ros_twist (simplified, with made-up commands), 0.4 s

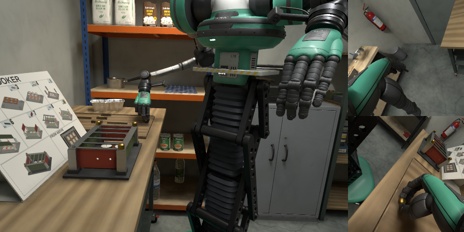R 76 -399 886, 1 0 -100, 74 67 0, 9, tips 15 33 124, 24 58 126, 6 56 125, -10 42 56, -22 41 51. L 392 337 1115, 0 1 -100, -100 1 0, 96, tips 15 12 123, 21 -106 124, 4 -106 125, -13 -107 122, -28 -104 102. Base. Camera 852 445 1191, -74 -63 -24, -66 75 3

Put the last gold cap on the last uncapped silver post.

right_twist: {linear: {x: 0.047, y: 0.025, z: 0.144}, angular: {x: 0.00, y: 0.00, z: -0.04}}
right_gripper: {position: 0.000}
right_thumb: {thumb_x: -0.002, thumb_y: -0.011, thumb_z: 0.004}
right_index: {index_x: 0.001, index_y: 0.004, index_z: 0.001}
right_middle: {middle_x: 0.000, middle_y: 0.005, middle_z: 0.002}
right_ring: {ring_x: 0.000, ring_y: 0.000, ring_z: 0.000}
right_little: {little_x: 0.000, little_y: 0.000, little_z: 0.000}
left_twist: {linear: {x: 0.000, y: 0.000, z: 0.000}, angular: {x: 0.00, y: 0.00, z: 0.00}}
left_gripper: {position: 0.096}
left_thumb: {thumb_x: 0.000, thumb_y: 0.000, thumb_z: 0.000}
left_index: {index_x: 0.000, index_y: 0.000, index_z: 0.000}
left_middle: {middle_x: 0.000, middle_y: 0.000, middle_z: 0.000}
left_ring: {ring_x: 0.000, ring_y: 0.000, ring_z: 0.000}
left_little: {little_x: 0.000, little_y: 0.000, little_z: 0.000}
cmd_vel: {linear: {x: 0.000, y: 0.000}, angular: {z: 0.000}}
